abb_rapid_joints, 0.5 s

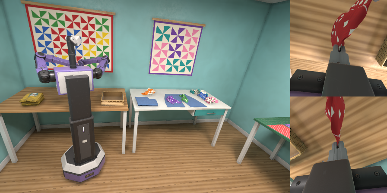R joints 123 41 57 105 92 89 68, 476 -159 282, -8 7 -99, 67 74 0, 3. L joints 120 8 72 106 87 81 -137, 379 -71 281, 10 -4 -99, -41 -91 0, 4. Torso joints 833. Base. Camera -1500 233 881, 73 -55 -39, -57 -82 9
T_ROB_R: MoveAbsJ [123.5,41.2,56.7,104.6,92.1,89.1,67.8], vmax, fine, tool0;
T_ROB_R: g_MoveTo 2.8;
T_ROB_L: MoveAbsJ [119.7,7.9,72.5,106.0,87.1,81.2,-136.6], vmax, fine, tool0;
T_ROB_L: g_MoveTo 3.6;
Set_torso [832.7];
Set_base [0.0,0.0,0.0];

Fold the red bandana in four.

T_ROB_R: MoveAbsJ [123.5,41.1,56.7,104.6,92.0,89.1,67.7], vmax, fine, tool0;
T_ROB_R: g_MoveTo 4.3;
T_ROB_L: MoveAbsJ [119.7,8.0,72.5,106.0,87.1,81.2,-136.5], vmax, fine, tool0;
T_ROB_L: g_MoveTo 1.6;
